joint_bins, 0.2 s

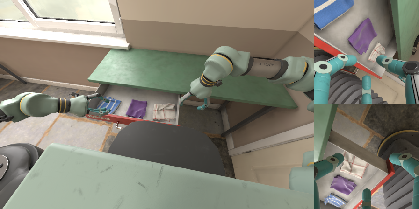R joints 92 36 -93 120 -120 95 55, 429 -101 809, 5 14 -99, -100 0 -5, 89, tips 0 -52 146, 46 26 146, -45 27 146. L joints 82 103 -107 135 -90 30 -2, 332 323 789, 49 -56 -67, 81 1 59, 41, tips 0 28 147, 25 -14 146, -24 -14 146. Torso joints 221. Base. Head 10 56. Camera 93 13 1244, 55 10 -83, 17 -98 0

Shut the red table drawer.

128 128 128 128 128 128 128 159 128 128 128 128 128 128 128 128 128 128 128 128 128 128 128 129 74 128 128 128 128 128 128 128 128 128 128 128 128 128 128 128
